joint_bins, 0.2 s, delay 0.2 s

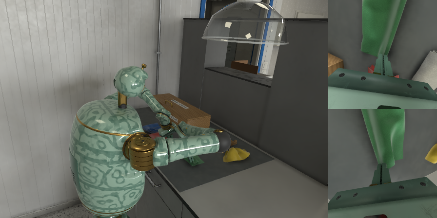R joints 103 17 -106 110 -138 92 -20, 462 -28 941, 33 0 -94, 94 0 33, 2. L joints 118 43 -126 124 -132 72 -23, 466 193 941, 34 0 -94, -94 0 -34, 2. Torso joints 316. Base. Camera -242 -913 1644, 47 81 -34, 87 -48 5

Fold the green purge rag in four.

126 127 124 139 117 131 141 1 124 129 125 139 111 132 141 1 128 128 128 128
